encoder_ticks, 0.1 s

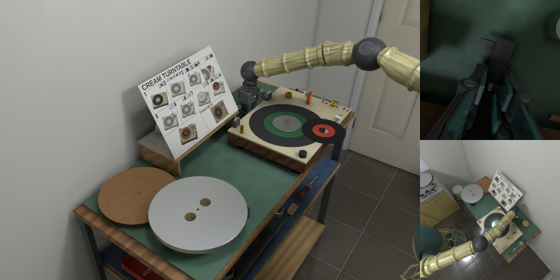R joints 98 8 40 43 -46 -65 13, 1014 -123 41, 0 1 -100, 16 -99 -1, 17. Torso joints 719. Base. Camera -3 988 1042, 60 -52 -60, -66 -75 -1
3159,2135,2506,2538,1530,1305,2192,17,719,0,0,2048

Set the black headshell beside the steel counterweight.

3155,2137,2505,2538,1531,1312,2191,0,719,0,0,2048
